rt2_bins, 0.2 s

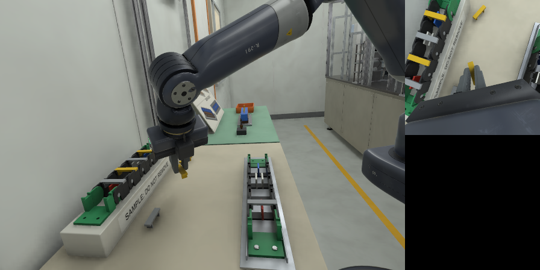R 658 -42 965, 7 -49 -87, -96 -27 7, 12. Base. Camera 641 441 1179, -8 -95 -30, -99 12 -11

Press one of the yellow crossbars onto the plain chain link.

0 111 135 129 127 132 158 255 128 128 128
